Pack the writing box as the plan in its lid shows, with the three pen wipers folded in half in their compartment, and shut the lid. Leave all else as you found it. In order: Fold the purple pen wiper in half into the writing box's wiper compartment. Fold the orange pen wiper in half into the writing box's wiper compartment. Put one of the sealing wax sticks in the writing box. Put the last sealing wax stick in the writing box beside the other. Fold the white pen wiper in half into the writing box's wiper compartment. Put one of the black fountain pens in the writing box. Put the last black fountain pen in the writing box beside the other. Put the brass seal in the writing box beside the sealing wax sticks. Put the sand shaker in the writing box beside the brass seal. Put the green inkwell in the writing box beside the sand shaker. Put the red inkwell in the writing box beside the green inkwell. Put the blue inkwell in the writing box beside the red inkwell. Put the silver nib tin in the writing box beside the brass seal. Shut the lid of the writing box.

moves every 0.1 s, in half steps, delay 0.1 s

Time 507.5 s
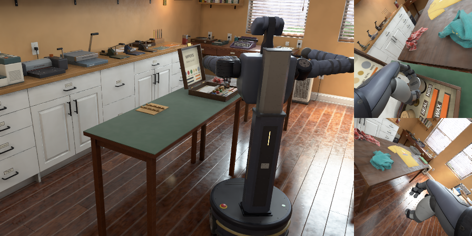C522 R721632824502598517511482598039t515520624i524574626m507574625r490540566l479539559e765594725 L604664867500600500528500404035t516477624i524427625m506428625r490457556l478458551e556608783

L500506498t500487497
L500506500
L500506500
L500506500
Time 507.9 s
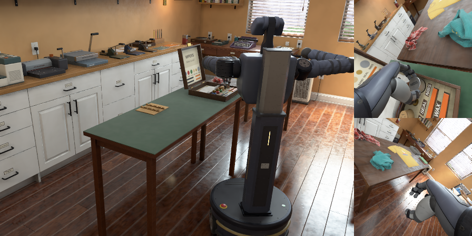C522 R721632824502598517511482598039t515520624i524574626m507574625r490540566l479539559e765594725 L604665867501600500528500404035t515477624i524427625m506427625r490457556l478458551e556608783

L500506500
L500506500
hold
hold
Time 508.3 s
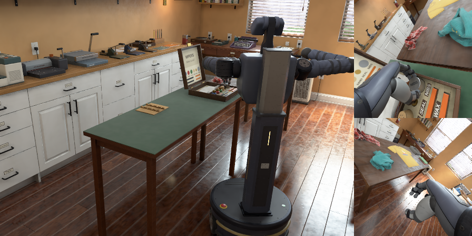C522 R721632824502598517511482598039t515520624i524574626m507574625r490540566l479539559e765594725 L604666867501600500528500404035t515477624i524427625m506427625r490457556l478458551e556609783

hold
L500502500
L498506500
L500508500
L500506500
L500504500
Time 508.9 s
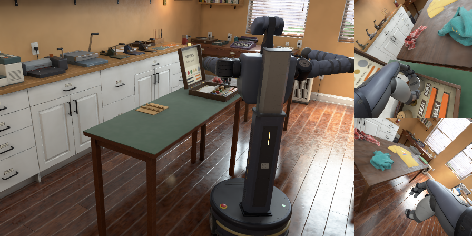C522 R721632824502598517511482598039t515520624i524574626m507574625r490540566l479539559e765594725 L604668867501600500528500404035t515477624i524427625m506427625r490457556l478458551e556610783

L500504500
hold
hold
Lt500490498i499505499m500505499
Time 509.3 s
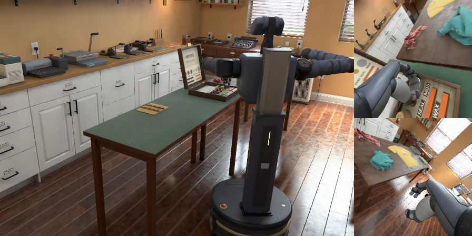C522 R721632823502598517511482598039t515520624i524574626m507574625r490540566l479539559e765594725 L604668867501600500528500404035t515477624i524428625m506428625r490457556l478458551e556610783

Lt500497500i500502500m500502500
Lt500501500i500499500m500499500
Lt500502500i500498500m500498500
Lt500502500i500496500m500496500
Lt500503500i500495500m500495500
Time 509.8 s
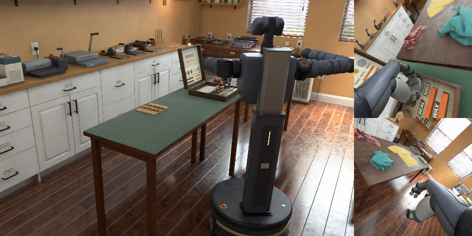C522 R721632823502598517511482598039t515520624i524574626m507574625r490540566l479539559e765594725 L604668867501600500528500404038t515480624i524427625m506427625r490457556l478458551e556610783

L498502500t500504500i500494500m500494500r500502503l501502503
Li501493500m500494501r500502506l500501503
Li501493500m500494501r500502506l500501504
L498502502m500494501r500500502l500501502
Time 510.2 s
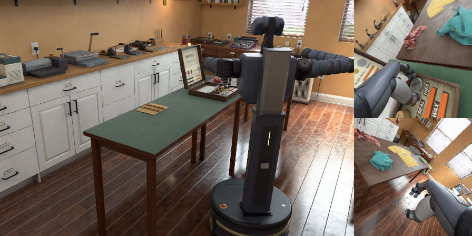C522 R721632823502598518511482598039t515520624i524574626m507574625r490540566l479539559e765594725 L604668866501600500528500404045t515484624i523424625m506423625r490459560l478459554e556610783

Li501493501m500494501r500500502l500500502
Lm500494501r500500502l501502503
Lm500494501
Li501493500r500500502l501501503
Lr500500502
Lm500494502
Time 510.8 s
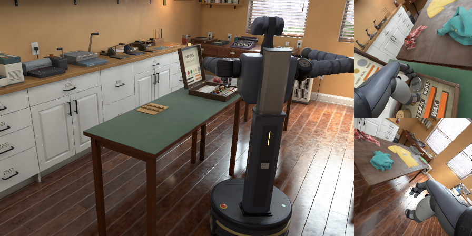C522 R721632823502598518511482598039t515520624i524574626m507574625r490540566l479539559e765594725 L604668866501600500528500404047t515484624i523423625m506421625r490460565l479461559e556610783

R500492502e500492500 L498496504i501493501e502490500
R500480502e500478500 L498482504i502493501e502478500
R500466502e500462500 L498468504i501499500m500498500e502464500
R498452500e500452500 L500454500i500504499m500504499e500454500
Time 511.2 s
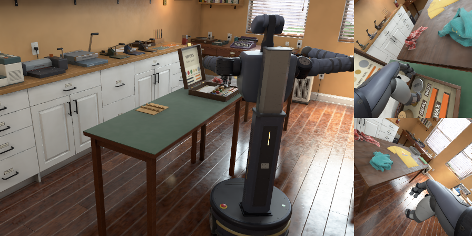C522 R721628824502598517511483598039t515520624i524574626m507574625r490540566l479539559e765590725 L604664867501600500528500404053t515484624i525417626m506416626r490459566l479461560e556606783

R498442498e500452502 L500440498i499505500m500505499e498448500
R500442498e500454500 L500440498i499503500e498448500
R500450500e500454500 L500448500m500502500e498452500
R500458500e500458500 L500460500e500460500
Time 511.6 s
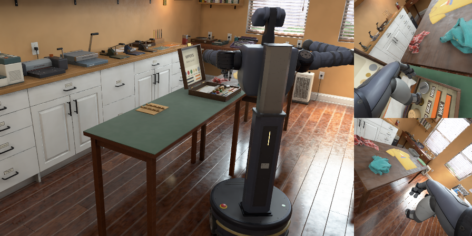C522 R721616824502598518511482598039t515520624i524574626m507574625r490540566l479539559e765580725 L604652867501600500528500404048t515485624i524421626m506421625r490459566l479461560e556595783

R500462500e500460500 L498464500e500462500
R500460498e500458500 L498460500e500458500
R500454500e500454500 L500454500e500454500
R500456500e500456500 L500456500e500458500
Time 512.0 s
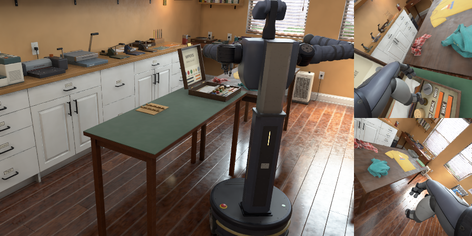C522 R721607824502598517511482598039t515520624i524574626m507574625r490540566l479539559e765571725 L604644867501600500528500404048t515485624i524421625m506421626r490459566l479461560e556586783

R500464500e500460500 L500466500e500462500
R500478500e500466500 L500478500e502470500
hold
hold
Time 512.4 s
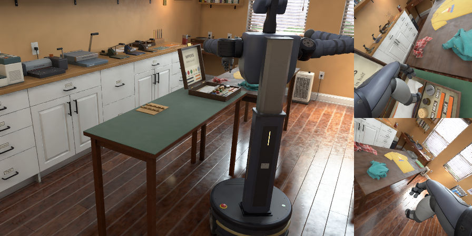C522 R721602824502598517511482598039t515520624i524574626m507574625r490540566l479539559e765564725 L604638867501600500528500404048t515485624i524421625m506421626r490459566l479461560e556580783

hold
hold
hold
L494492500500498498500
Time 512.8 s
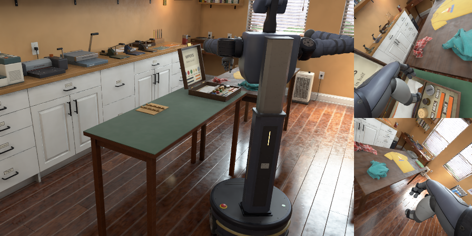C522 R721602824502598517511483598039t515520624i524574626m507574625r490540566l479539559e765564725 L604639867501600500528500404048t515485624i524421625m506421626r490459566l479461560e556580783

L486482501500498496500t500499500i500501500m500501500
L474468503500496492500
L464456504503494490500
L454446503503494486500
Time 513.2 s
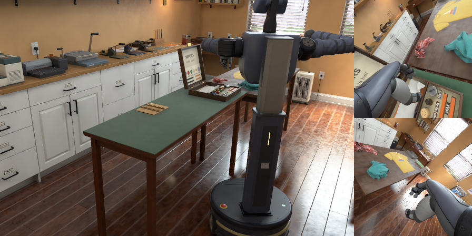C522 R721602824502598517511482598039t515520624i524574626m507574625r490540566l479539559e765564725 L600633867506600501531499405047t515484624i524422626m506422626r490459566l479461560e551578782

L448438505503494484500t500499500i500501500m500501500
L442438505503492484500
L442440505503492486500e453476483
L442442505503492486500i500501500e455476481
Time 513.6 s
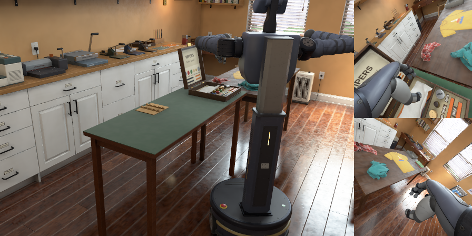C522 R721602824502598517511482598039t515520624i524574626m507574625r490540566l479539559e765564725 L588620869516599504536498407045t515483624i524423626m506423626r490459566l479461560e540574779

Re500502500 L442442505503490484500m500501500e457478478
L438446503503490484500t500495499i500503499m500503499r500500499l500500499
L434444502505490484500t500498500i500502500m500502500r500500501l500499500
L432442502505490484500t500496500i500502500m500502500r500501500
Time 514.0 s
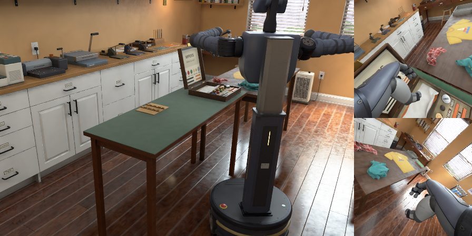C522 R721602824502598517511483598039t515520624i524574626m507574625r490540566l479539559e765564725 L576608870527596509542496410040t515480624i524425625m506425625r490459565l479461559e530570774

L432442500505488482500t500500501r500500501l500500501
L430442500505488482500t500497500i500502500m500502500r500500499l501500500
L430444500505488484500t499500500i500501500m500501500r500499500
L428448500507488484500r499500500e467486476
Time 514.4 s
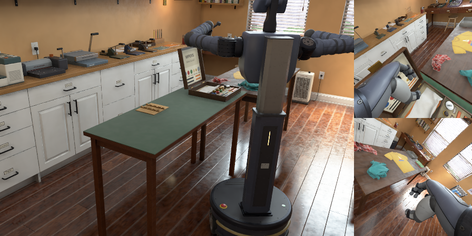C522 R721602824502598517511482598039t515520624i524574626m507574625r490540566l479539559e765564725 L561595870538591515549494413036t515479624i524427625m506427625r490460566l479461559e522568769

L428452500507488484500t500499500r500500501e469486476
L428458500507488486500t501495499i500502499m500502499r500500499l500500499e473490478
L430464502507490486500t500498500i500502500m500502500r501500500l500501500e477492481
L432474504505490486500t500497500m500502500r500500499
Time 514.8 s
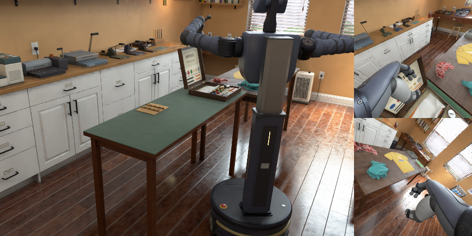C522 R721602824502598518511482598039t515520624i524574626m507574625r490540566l479539559e765564725 L546586870546586523556492417032t515476624i524428625m506429625r490460566l479461559e516565764

L432482504505490488500t500500501i500501501r500500501l500500501
L432488506507490488500t500498500i500501500m500501500r499500500
L429492508507492488500t500493498i500504499m500504499r500500498l500499498
L433494510507492488500t500501500i500501500m500501500r500501500l500500499
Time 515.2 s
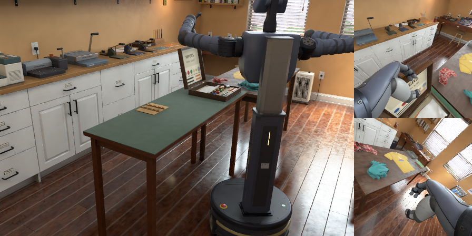C522 R721602824502598517511482598039t515520624i524574626m507574625r490540566l479539559e765564725 L532583872552580530560490421028t515473624i524430625m506431625r490460565l479461559e513566761

L441496513505494490500t500502500r500500501l500500501
L453502515t500504501l500500501
R500500500 L465506518
L477512517
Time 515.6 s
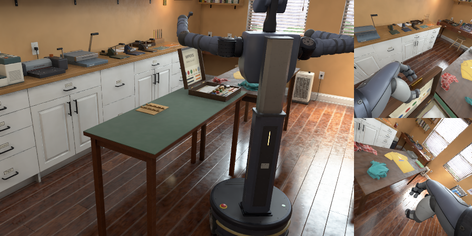C522 R721602824502598517511482598039t515520624i524574626m507574625r490540566l479539559e765564725 L521583875555577532562489422030t515476624i524430625m506431625r490460566l478461560e515566763

L485518513
L489516509
L494510506
hold
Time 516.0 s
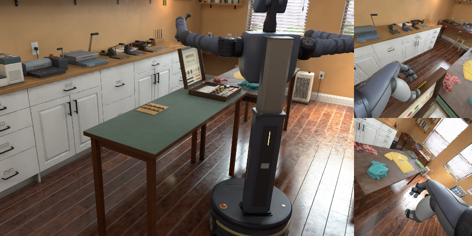C522 R721602824502598517511482598039t515520624i524574626m507574625r490540566l479539559e765564725 L519586878554577532562489422030t515476624i524430625m506431625r490460566l478461560e518567765

L500502500
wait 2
L500500500i500501500
L504504502t500498500
L508508504t500499500i500501500m500501500
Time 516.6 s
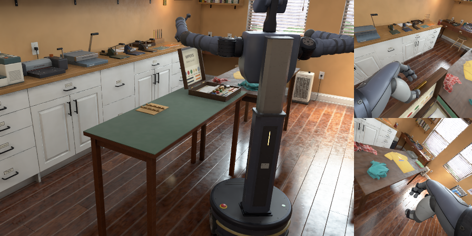C522 R721602824502598517511482598039t515520624i524574626m507574625r490540566l479539559e765564725 L519586878554577533562489422030t515476625i524431625m506431625r490460566l478461560e518567765

L512512505t500498500i500502500m500502500
L512514505t500495499i500503500r500500499
L514516505502500500500t500498500i500502500m500502500
L514516505t500496500i500502500
